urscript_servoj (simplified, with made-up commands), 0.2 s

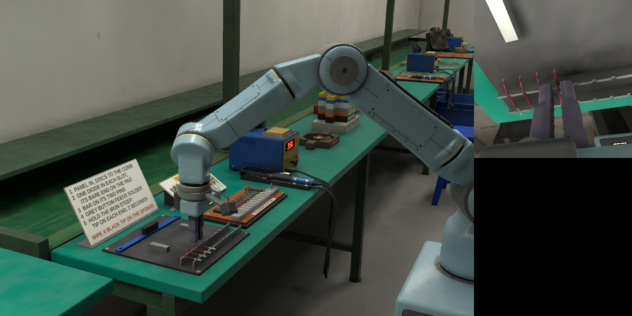R joints -25 46 6 80 -23 63 15, 591 290 38, 0 0 -100, 0 -100 0, 8. Torso joints 378. Base. Camera -7 1282 546, 43 -86 -28, -89 -45 1
servoj([-0.4377, 0.8070, 0.1079, 1.3912, -0.3951, 1.1077, 0.2684])
rq_move(227)
set_torso([0.378])
set_base([0.000, 0.000, 0.0000])

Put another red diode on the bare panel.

servoj([-0.4352, 0.8259, 0.1068, 1.3825, -0.3929, 1.0954, 0.2691])
rq_move(223)
